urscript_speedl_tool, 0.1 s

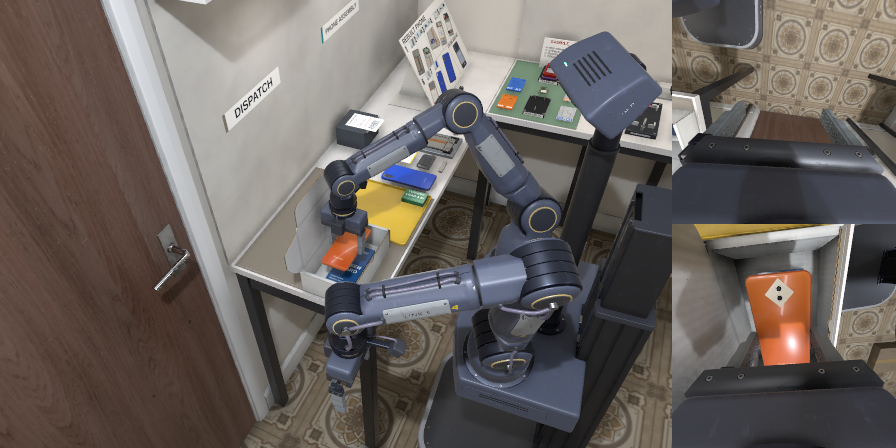R -46 1037 990, 0 100 0, 89 -1 -46, 74. L -35 942 541, 0 100 0, -39 0 -92, 110. Base. Camera 1137, -5 70 72, 100 7 0

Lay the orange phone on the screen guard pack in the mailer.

speedl(in_tool([0.004, -0.005, 0.129, -0.01, 0.00, 0.04]), a=5) # right
rq_move(98) # right
speedl(in_tool([0.000, 0.000, 0.000, 0.00, 0.00, 0.00]), a=5) # left
rq_move(0) # left
set_base([0.000, 0.000, 0.00])
